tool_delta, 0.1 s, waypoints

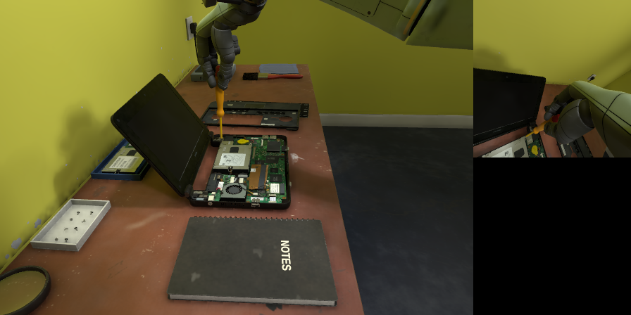R -41 191 669, -1 100 8, -57 -7 82, 3, tips 20 45 148, 31 66 150, 8 69 150, -14 52 67. Camera 359, -2 49 87, 100 4 0

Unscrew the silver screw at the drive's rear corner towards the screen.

R501501499502496542497t502517494i498491497m499490495r500500500
